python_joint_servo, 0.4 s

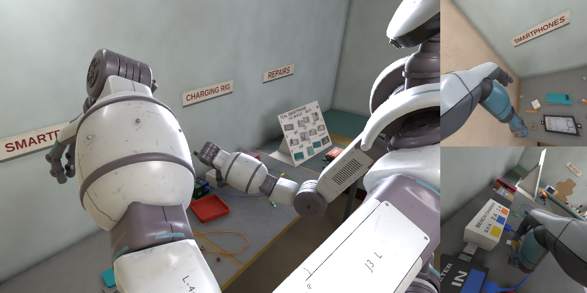R joints 34 -3 1 81 -43 -115 96, 655 -317 34, -1 -4 -100, -37 -93 4, 4, tips 23 40 133, 27 73 135, 9 55 84. L joints 68 70 -36 117 63 -91 45, 621 414 488, 0 0 -100, -99 -17 1, 119, tips 22 14 152, 30 -130 154, 6 -130 154. Torso joints 557. Base. Camera 137 771 825, 41 -80 -44, -89 -46 0
right.servo_j([0.594, -0.045, 0.018, 1.411, -0.759, -2.007, 1.680])
right.gripper.move(0.004)
right.move_thumb(0.023, 0.040, 0.133)
right.move_index(0.027, 0.073, 0.135)
right.move_middle(0.009, 0.055, 0.084)
left.servo_j([1.182, 1.222, -0.626, 2.034, 1.105, -1.586, 0.782])
left.gripper.move(0.119)
left.move_thumb(0.022, 0.014, 0.152)
left.move_index(0.030, -0.130, 0.154)
left.move_middle(0.006, -0.130, 0.154)
torso.move(0.557)
base.move(0.000, 0.000, 0.000)

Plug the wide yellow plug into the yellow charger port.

right.servo_j([0.596, -0.045, 0.017, 1.415, -0.760, -2.012, 1.677])
right.gripper.move(0.000)
right.move_thumb(0.024, 0.044, 0.132)
right.move_index(0.028, 0.069, 0.134)
